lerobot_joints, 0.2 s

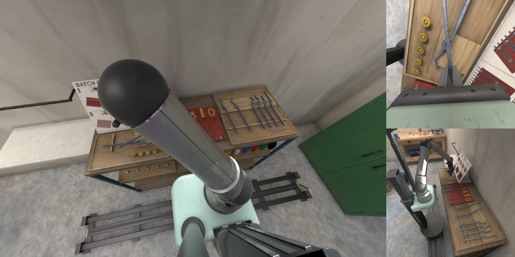R joints -61 32 -24 109 18 43 91, 402 326 79, 0 0 -100, 90 44 0, 9. Torso joints 507. Base. Camera 0 137 684, 52 -10 -85, -19 -98 0
{"j1.pos": -61.0, "j2.pos": 32.0, "j3.pos": -23.9, "j4.pos": 108.9, "j5.pos": 18.2, "j6.pos": 42.9, "j7.pos": 90.6, "grip.pos": 8, "t1.pos": 507.5, "forward.pos": 0.0, "left.pos": 0.0, "turn_left.pos": 0.0}

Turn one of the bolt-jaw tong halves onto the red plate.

{"j1.pos": -57.4, "j2.pos": 28.3, "j3.pos": -22.2, "j4.pos": 114.9, "j5.pos": 16.1, "j6.pos": 39.8, "j7.pos": 80.3, "grip.pos": 0, "t1.pos": 507.5, "forward.pos": 0.0, "left.pos": 0.0, "turn_left.pos": 0.0}
